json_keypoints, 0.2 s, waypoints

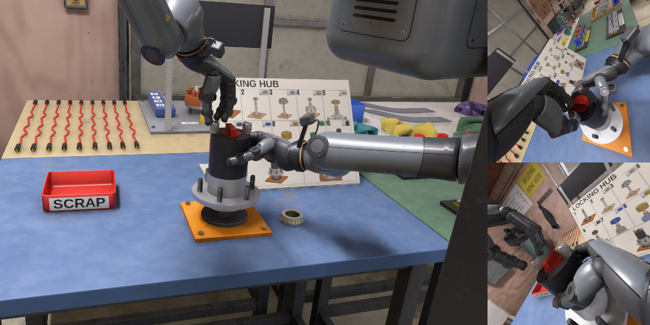R 478 18 164, 41 87 -26, 91 -42 0, 77, tips 17 1 124, 28 94 125, 6 95 125, -17 94 121. L 490 54 245, 1 0 -100, -37 93 0, 24, tips 17 -27 123, 25 -67 124, 6 -68 125, -13 -40 66. Base. Camera -294 539 505, 76 -55 -36, -56 -83 8
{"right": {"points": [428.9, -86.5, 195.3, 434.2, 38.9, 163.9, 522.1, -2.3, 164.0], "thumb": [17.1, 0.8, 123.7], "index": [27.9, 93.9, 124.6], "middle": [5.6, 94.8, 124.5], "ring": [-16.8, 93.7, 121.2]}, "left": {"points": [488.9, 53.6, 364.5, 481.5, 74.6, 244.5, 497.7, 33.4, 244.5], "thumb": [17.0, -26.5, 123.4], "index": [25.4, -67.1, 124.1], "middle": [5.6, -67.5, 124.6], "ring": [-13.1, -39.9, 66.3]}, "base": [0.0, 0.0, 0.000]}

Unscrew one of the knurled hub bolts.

{"right": {"points": [429.2, -87.5, 195.2, 441.2, 34.9, 164.1, 515.5, 0.0, 164.0], "thumb": [20.2, 42.6, 118.9], "index": [27.9, 68.9, 123.6], "middle": [5.6, 81.0, 123.5], "ring": [-18.8, 87.4, 121.2]}, "left": {"points": [489.8, 55.1, 364.4, 493.2, 77.2, 244.4, 488.1, 33.0, 244.4], "thumb": [17.0, -26.3, 123.4], "index": [25.0, -67.2, 124.1], "middle": [5.6, -66.9, 124.5], "ring": [-13.1, -39.9, 66.4]}}
